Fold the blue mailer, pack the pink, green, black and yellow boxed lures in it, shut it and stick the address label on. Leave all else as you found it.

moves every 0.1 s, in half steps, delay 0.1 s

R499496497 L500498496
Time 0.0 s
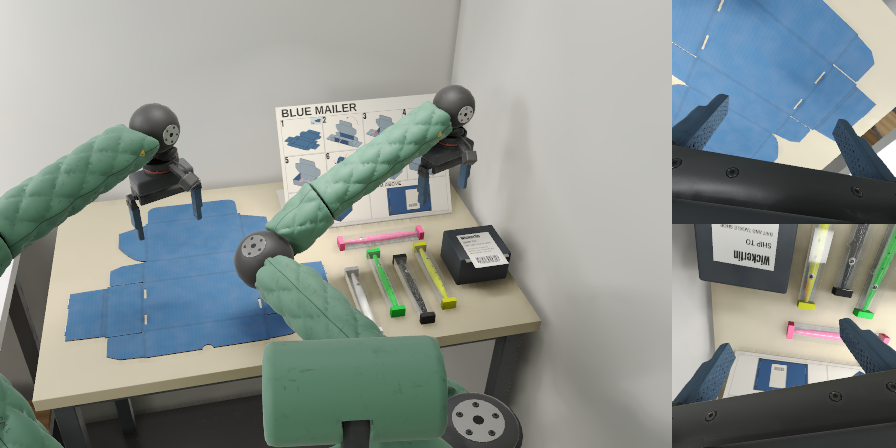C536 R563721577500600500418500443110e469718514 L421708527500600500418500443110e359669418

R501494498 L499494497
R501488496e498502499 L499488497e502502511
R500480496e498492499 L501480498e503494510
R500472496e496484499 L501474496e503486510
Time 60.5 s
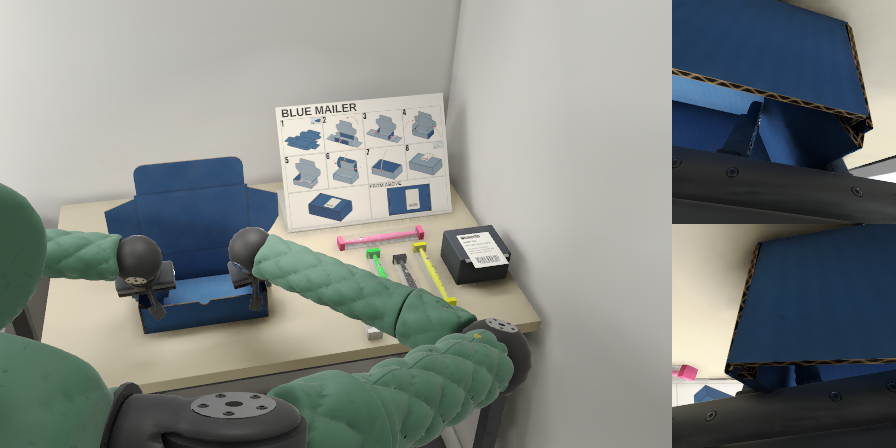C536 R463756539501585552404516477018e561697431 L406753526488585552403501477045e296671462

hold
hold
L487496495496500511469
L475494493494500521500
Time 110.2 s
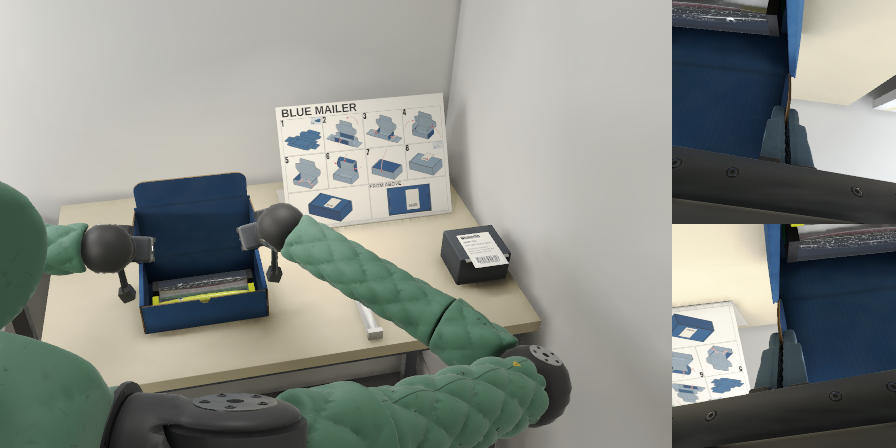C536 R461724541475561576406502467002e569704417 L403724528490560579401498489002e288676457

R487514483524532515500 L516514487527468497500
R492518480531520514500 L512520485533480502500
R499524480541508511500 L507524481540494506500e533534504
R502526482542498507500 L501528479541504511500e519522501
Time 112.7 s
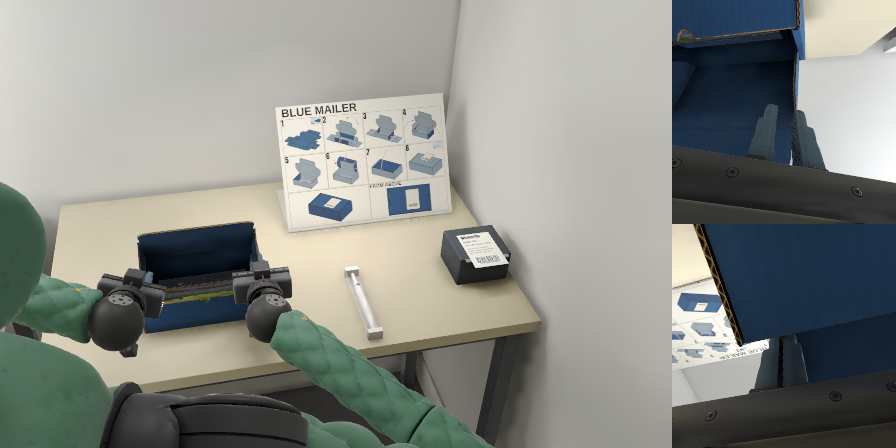C536 R461733535480514597402499480002e563730394 L412716502497540592405469510016e291663461

L510444474467532531500e486412503
L511444481467530531500
L516448491467530531500
L523454506467530531500
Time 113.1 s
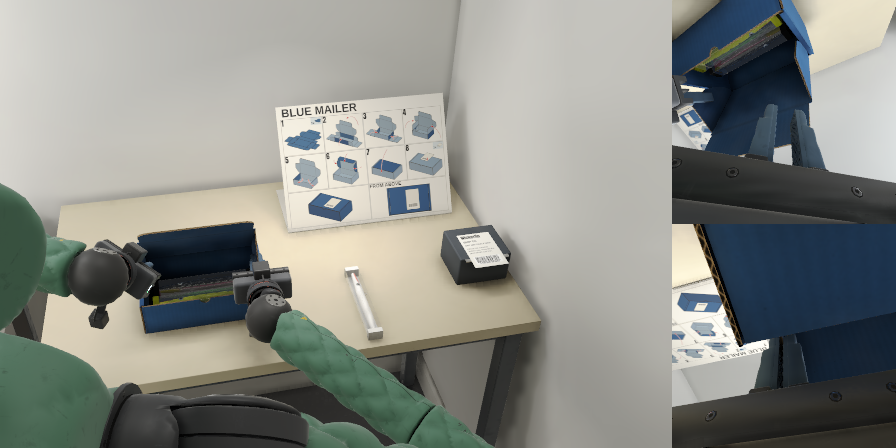C536 R461733535479514597402499479002e563731394 L415705498505561579421455540016e289644462

L530456522465530532500
L543466546465530532500
L552472568467530531500e566444529
L558474581467530531500e582450532
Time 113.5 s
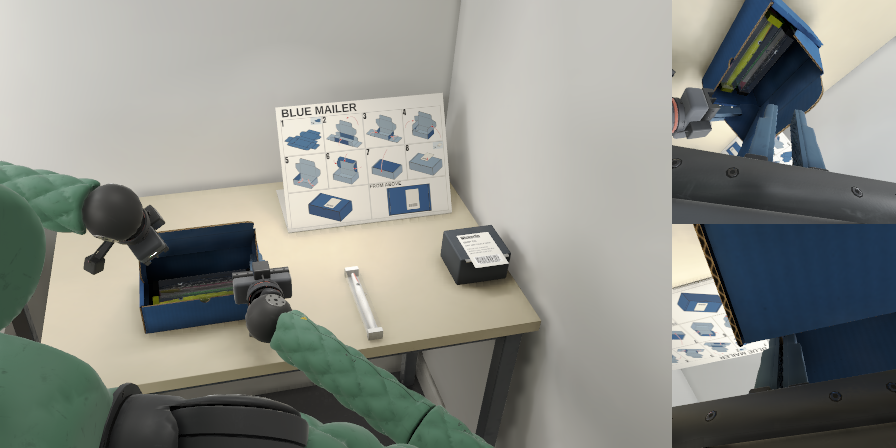C536 R461733535480514597402499479002e563730394 L423697505504580559445452568016e299628467

L556476580468530529500e593462532
L550478572471526526500
L539478561477522521500
R496498499 L528484545483518517500
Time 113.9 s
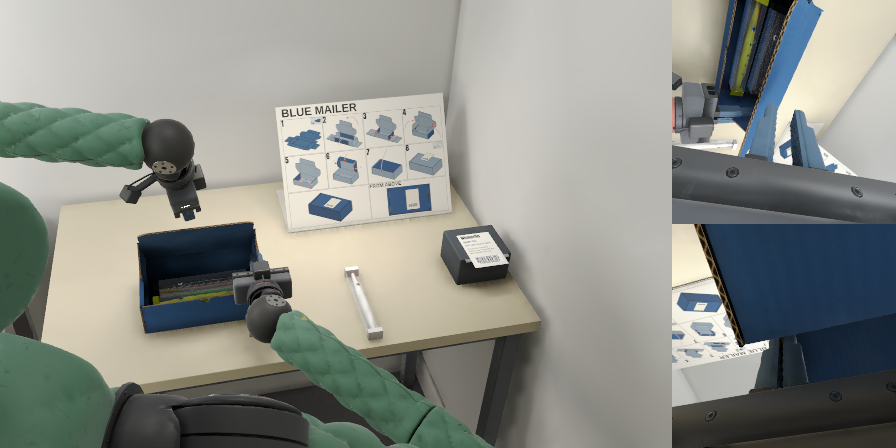C536 R461733535479514597402499479002e563731394 L435692523496592539470461587016e317621473

L518488528490512511500
L506492513
hold
hold
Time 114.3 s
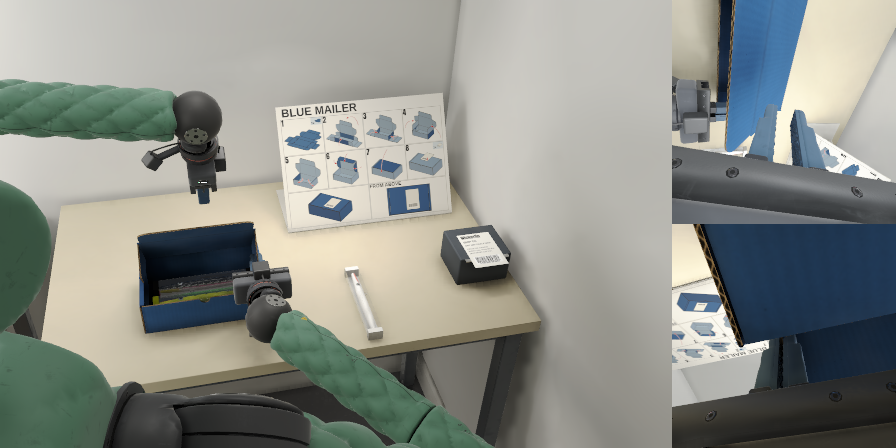C536 R461733535479514597402499479002e563731394 L439691528492594533479466592016e322620474

L497498497500500500500
hold
L499502497500500500539
L499524497
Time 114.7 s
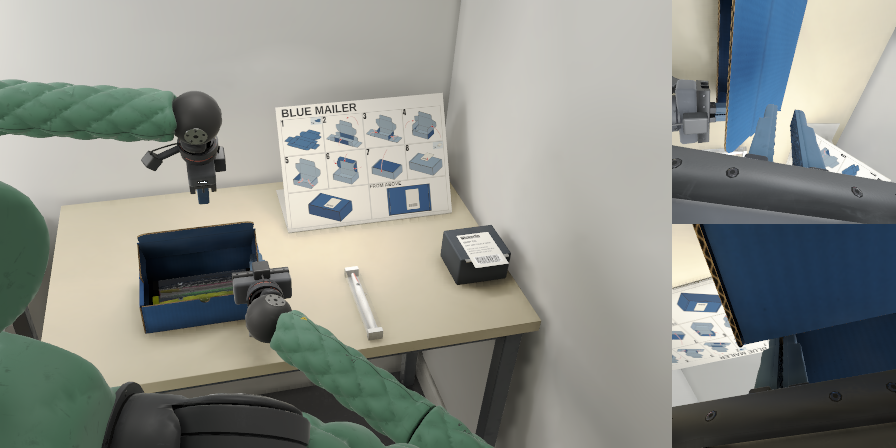C536 R461733535479514597402499479002e563731394 L439691528492594533479466592016e323621474

L498546495e514528507
L499550487
L502538477
L503536474
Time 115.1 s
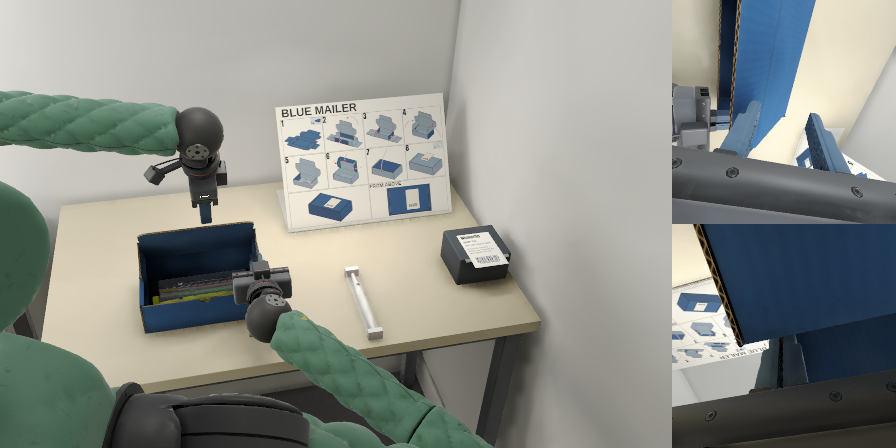C536 R461733535479513597402499479002e563731394 L439700527492594533479466592055e323625475

L502540477
L501546485
L499548491
L500548496500500500500
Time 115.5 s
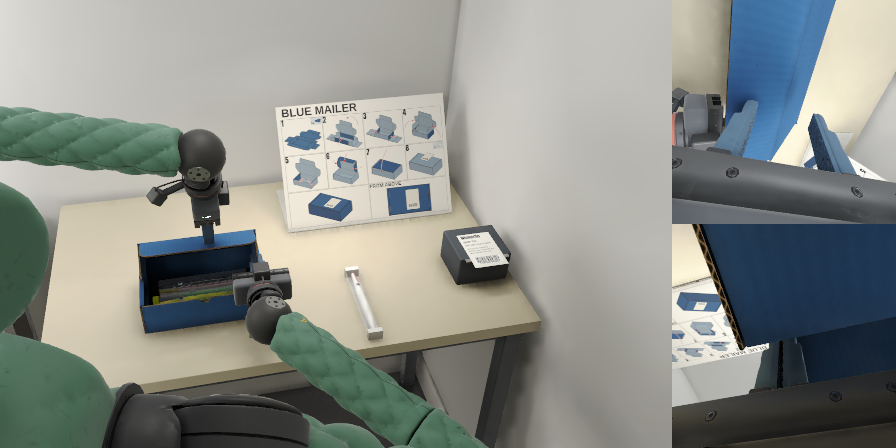C536 R461733535479513597402499479002e563731394 L440708523492594533479466592055e324630475

L499548497496500499500e515532506
L497540503482500496500
L494532511469500493500
L491528518465500491500
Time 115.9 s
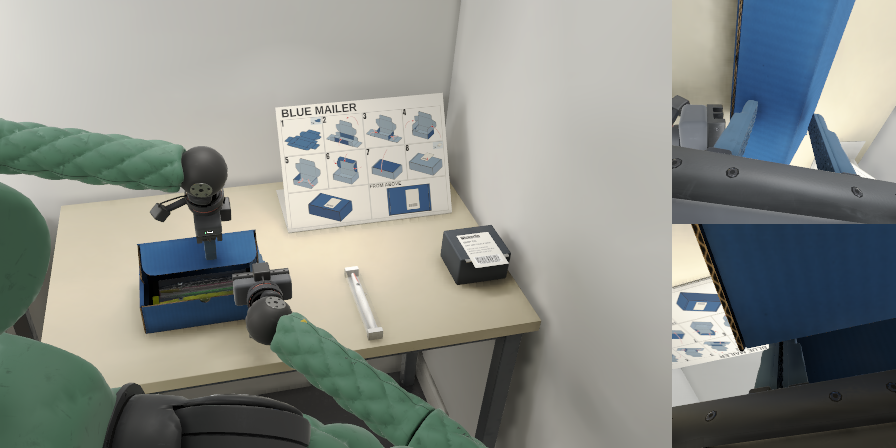C536 R461733535479513597402499479002e563731394 L440717524494597524479475594055e324636476

L492528523463500491500
L492524523463500491500
L492520521465500491500
L495514513479500494500
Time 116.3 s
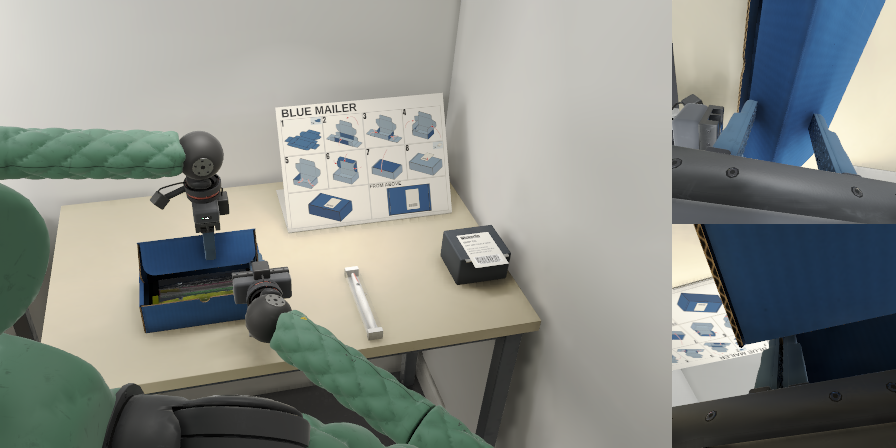C536 R461733535480514597402499480002e563731394 L439722528501600496478504597055e326646476

hold
L498504499500500500497
L496502499500500500496
L496502499500500500509
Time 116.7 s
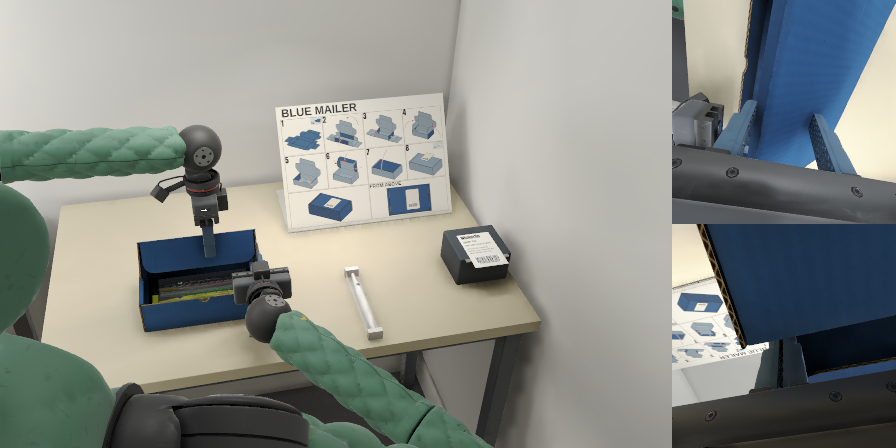C536 R461733535480514597402499480002e563731394 L438723530502599490478510597055e326647476

hold
hold
R501496496500500500511
R503496497
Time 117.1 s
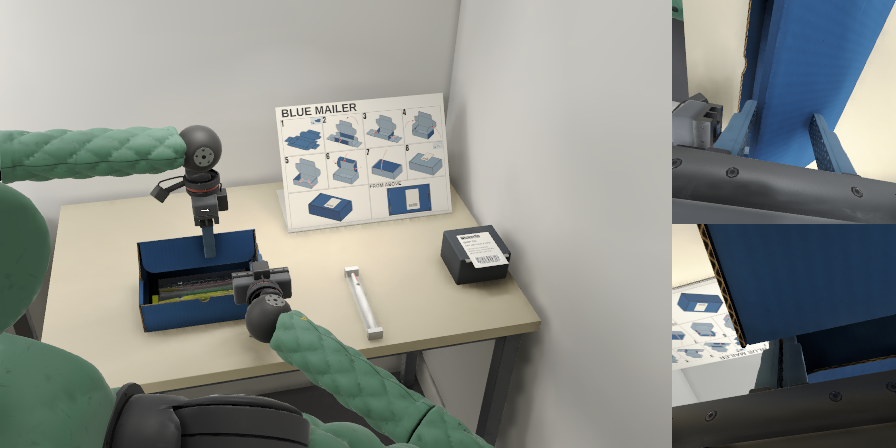C536 R461733535480514597402499480002e563731394 L438723530502599490478510597055e326647476

hold
R501496492
R507492464e514490484
R512488432e531486462 L499502497503500499500
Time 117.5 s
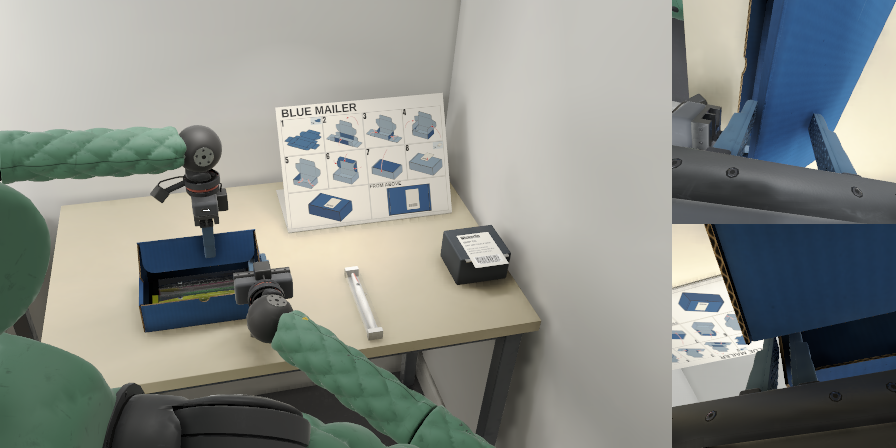C536 R462733533480514597402499480013e565730392 L438723530502599490478510597055e327647476

R516486416e535488451 L499510491514500503500
R514488420e532492454 L502520484526500505500
R510490450 L502524484531500507500
R499496485 L500524483530500507500e509492503
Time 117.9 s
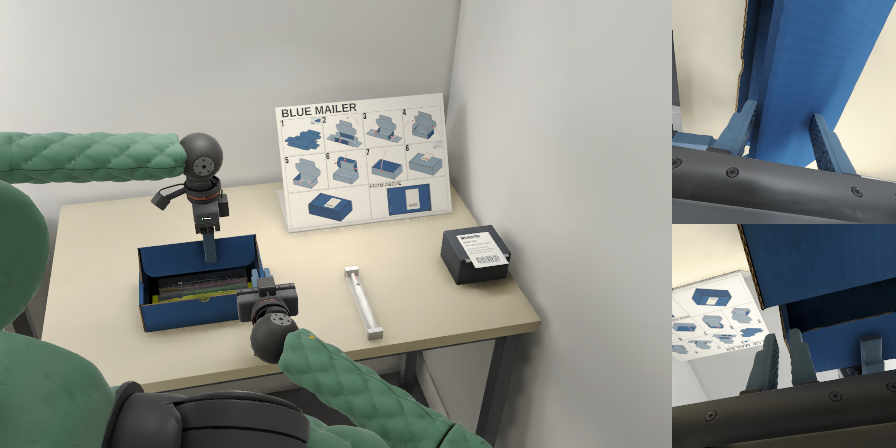C536 R466731517480514597402499480013e573727382 L439726528499600503478497598055e325645476

Re495504507 L499526485528500506500
L499526485522500504500e514504503
L501528485512500502500
L500532483
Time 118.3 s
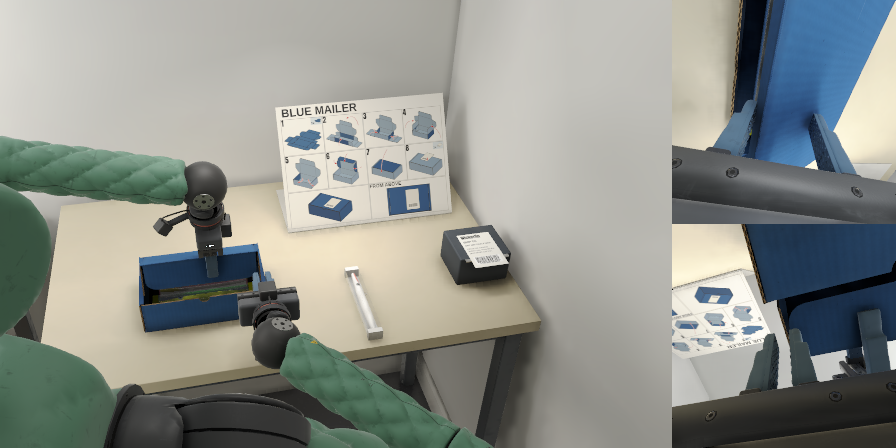C536 R466731517480514597402499480013e573727382 L440731525496597522479477595055e326643476

L500520489
L498508495
R499496497
hold
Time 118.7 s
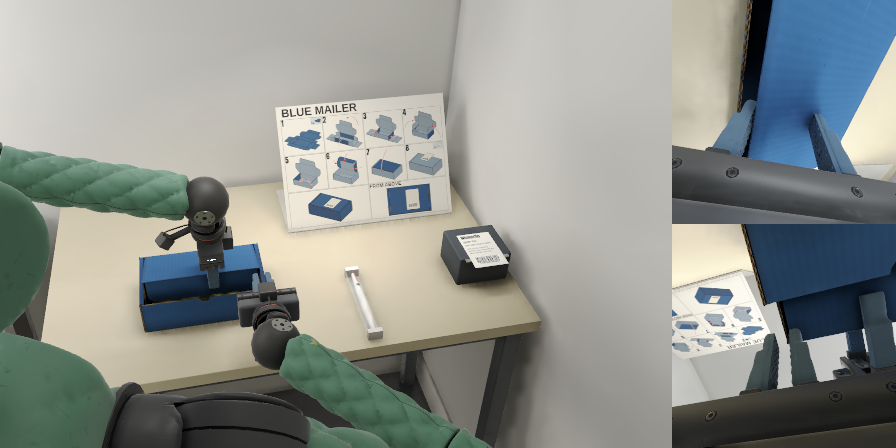C536 R466731517480514597402499480013e573727382 L440735524495597523479476595056e326644476

hold
hold
R496496499
R494496498
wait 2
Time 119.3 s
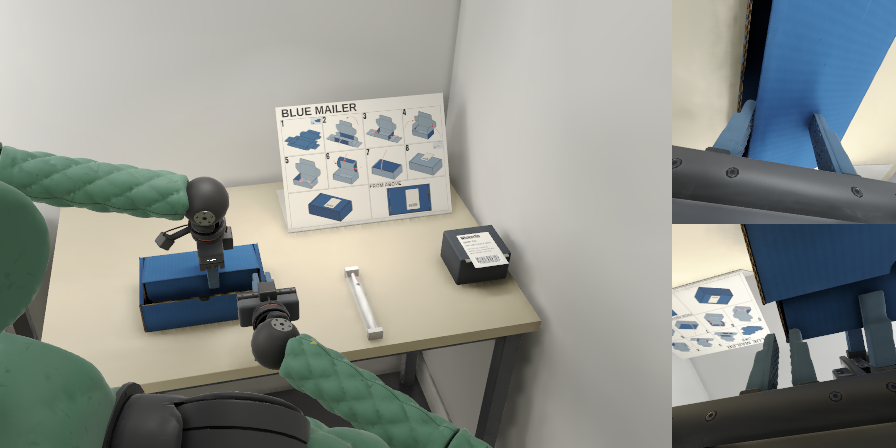C536 R465731517480514597402499480013e572727382 L440735524495597523479476595056e326644476

hold
R550490503499500478517 L499508487492500499524
R603484510500502460500e572410501 L502516477486500497500
R627478513501502451500e582390498 L503520475484498496500
